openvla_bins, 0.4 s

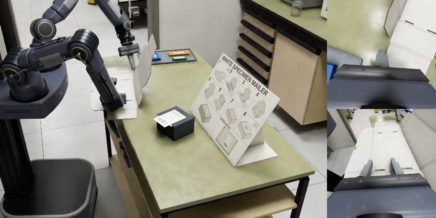R -238 -55 1786, -13 -12 98, 99 -8 12, 53. L -167 -236 2074, 26 96 4, -90 26 -35, 0. Base. Camera 1740, 0 -85 -53

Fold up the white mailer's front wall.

128 128 128 128 128 128 122 93 128 128 128 107 115 1 128 128 128
